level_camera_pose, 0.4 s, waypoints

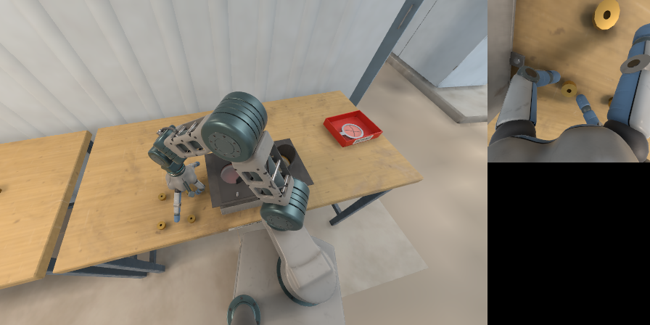R -226 660 315, 0 100 0, -99 0 15, 50, tips 0 -34 158, 124 0 138, 0 34 158, -124 0 138. Base. Head 7 55. Camera 685, 0 82 57, 100 0 0
R444665329500600500401500515050t500500500i500500500m500500500r500500500 B500500500 E500500

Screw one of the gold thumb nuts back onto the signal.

R444665329500600500401500515025t500513500i499500500m500488500r501500500
